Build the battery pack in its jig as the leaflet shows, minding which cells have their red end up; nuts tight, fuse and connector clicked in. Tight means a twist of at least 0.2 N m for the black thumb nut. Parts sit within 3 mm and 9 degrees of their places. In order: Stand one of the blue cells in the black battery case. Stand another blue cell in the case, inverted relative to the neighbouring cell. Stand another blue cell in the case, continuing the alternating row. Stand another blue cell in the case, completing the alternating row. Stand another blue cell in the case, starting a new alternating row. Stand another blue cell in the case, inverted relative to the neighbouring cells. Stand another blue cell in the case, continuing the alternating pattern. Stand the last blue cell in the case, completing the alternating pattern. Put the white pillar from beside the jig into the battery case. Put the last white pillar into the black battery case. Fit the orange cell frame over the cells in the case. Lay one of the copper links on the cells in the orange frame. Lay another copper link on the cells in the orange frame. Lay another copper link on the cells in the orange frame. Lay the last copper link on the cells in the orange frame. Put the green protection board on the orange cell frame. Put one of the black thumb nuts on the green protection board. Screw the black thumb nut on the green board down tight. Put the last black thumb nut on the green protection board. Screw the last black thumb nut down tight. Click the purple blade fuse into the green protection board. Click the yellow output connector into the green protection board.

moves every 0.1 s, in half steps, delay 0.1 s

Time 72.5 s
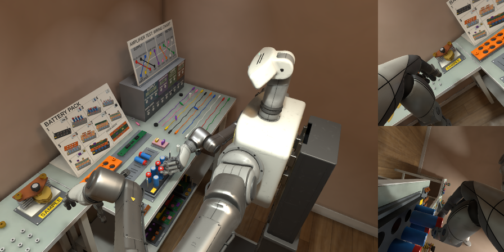C538 R484730463409541491508495400010t516533634i517569636m507549567r489547560e597713542 L433690380500600500589500454104t509510633i525388635m507387635r489387631e493632287

R501502503499500497500t502518494
R500506504498500495500t502518494
R500508504498500495500t502518494
R501510503t502518494
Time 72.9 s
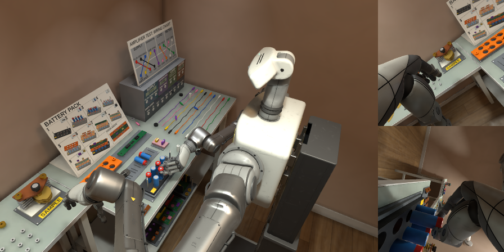C538 R484731463410542490508494400009t516533634i517569636m507549567r489547560e597712543 L433690380500600500589500454104t509510633i525388635m507387635r489387631e493632287

R502514501t502518494
R503518499t502518494
R503516499t502518494
R504512502t503520494i503481494
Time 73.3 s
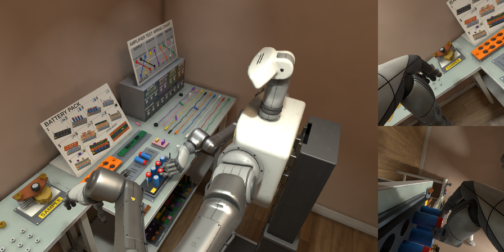C538 R484735463410543490508493401009t516533634i517569636m507549567r489547560e597713543 L433690380500600500589500454104t509510633i525388635m507387635r489387631e493632287

R504506502t503523492i504477492
Rt503527490i504473489
Rt504530488i504469487
Rt505534485i506466484
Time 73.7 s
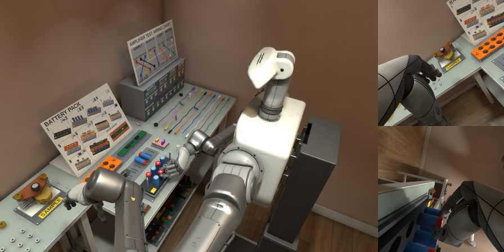C538 R484736463410543490508493401009t516533634i517569636m507549568r489547560e597713543 L433690380500600500589500454104t509510633i525388635m507387635r489387631e493632287

Rt504528489i505473489
Rt501509497i501490497
R502498501t500499500i499500500
R502498501t500498500i498500500
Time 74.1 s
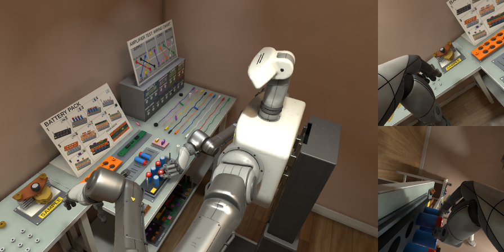C538 R484736463410543490508493401009t516534633i519570636m507549568r489547560e597713543 L433690380500600500589500454104t509510633i525388635m507387635r489387631e493632287

R502492501t500499500i499500500
R502474501i499500499
R501458503501500498500t500498500i499503499
R491456509501506485500t499495500i499505499m500499503r500498503
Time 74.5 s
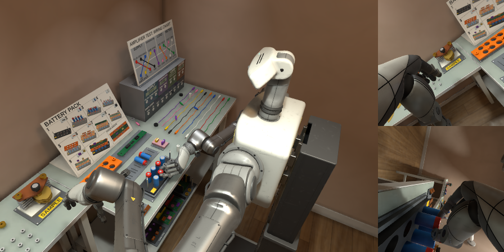C538 R484734463410543490508493401012t515531634i516571636m507549568r489547560e597712543 L433690380500600500589500454104t509510633i525388635m507387635r489387631e493632287

R478464518502510472500i500504500m500499506r500497507
R468474525501512465500m500500506r500497507e432482516
R465482527500512462500m499500507r500499506
R464486529500514462500m499499506r500500504
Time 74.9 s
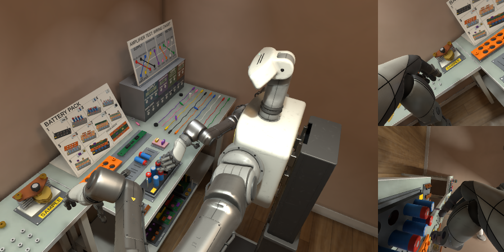C538 R480727467419558496501494400019t515526634i516575635m507548573r489544567e587709546 L433690380500600500589500454104t509510633i525388635m507387635r489387631e493632287

R463490531500514464500m500499504r500500503
R463494531498512463500m500500502
R462494533498512463500m500501502
R462494533498514463500
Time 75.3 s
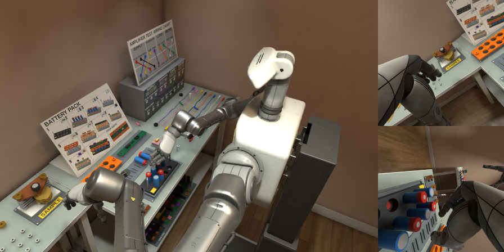C538 R473727472435576502491494401019t515526634i516576635m507546579r489544571e571701550 L433690380500600500589500454104t509510633i525388635m507387635r489387631e493632287

R460496532495514464500
R460498532495512464500
R462498533492512465500
R462500533492514465500e445468493
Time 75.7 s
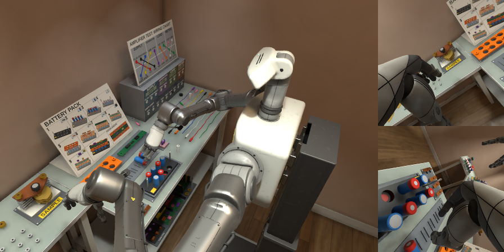C538 R464727480461592505479496402019t515526634i516576635m507547580r489544571e557691553 L433690380500600500589500454104t509510633i525388635m507387635r489387631e493632287

R462502533492514465500e445472489
R462504533492512465500e445474485
R461506534490512466500
R462510533490514466500
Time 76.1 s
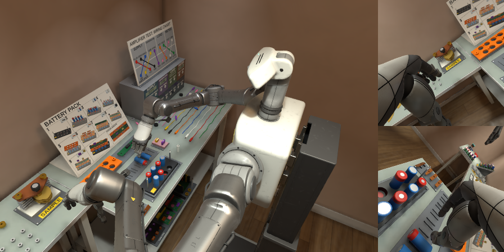C538 R457728487486599501469497405019t515526634i516576635m507547580r489544571e546685551 L433690380500600500589500454104t509510633i525388635m507387635r489387631e493632287

R465514532490514466500
R467520531487514467500
R471526528486514469500
R477534524486512469500
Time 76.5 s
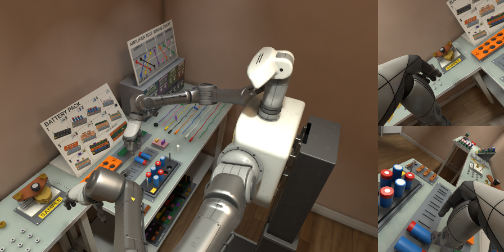C538 R449731493512599492459498409019t515526634i516576635m507547580r489544571e535681546 L433690380500600500589500454104t509510633i525388635m507387635r489387631e493632287

R482538518486512469500
R491534509487510476500
R500524504493508483500
R504512502497504492500
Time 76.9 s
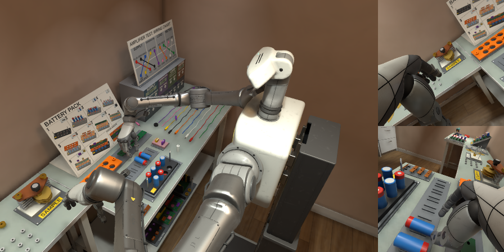C538 R446739496532593480451498413019t515526634i516576635m507547580r489544571e526682537 L433691380500600500589500454104t509510633i525388635m507387635r489387631e493632287

hold
hold
hold
R506506501500504500500
